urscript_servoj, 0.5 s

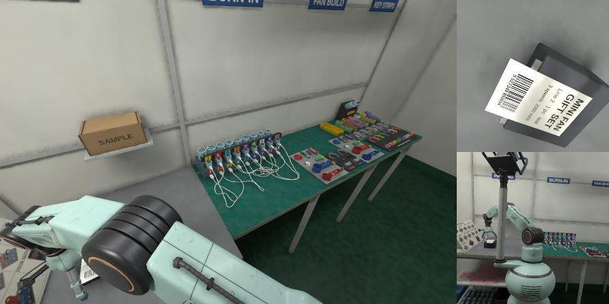R joints -44 53 57 -11 60 49, 479 457 102, 9 0 -100, 100 0 9, 142, tips 0 -92 140, 79 46 141, -79 46 141. Torso joints 266. Base. Camera 50 169 731, 71 -38 -59, -47 -88 0
servoj([-0.7685, 0.9215, 1.0033, -0.1896, 1.0553, 0.8513])
rq_move(0)
set_thumb([0.000, -0.092, 0.140])
set_index([0.079, 0.046, 0.141])
set_middle([-0.079, 0.046, 0.141])
set_torso([0.266])
set_base([0.000, 0.000, 0.0000])

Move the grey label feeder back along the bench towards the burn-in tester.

servoj([-0.7457, 0.9753, 1.0302, -0.1953, 0.9712, 0.8456])
set_thumb([0.000, -0.092, 0.141])
set_index([0.080, 0.046, 0.141])
set_middle([-0.080, 0.046, 0.141])
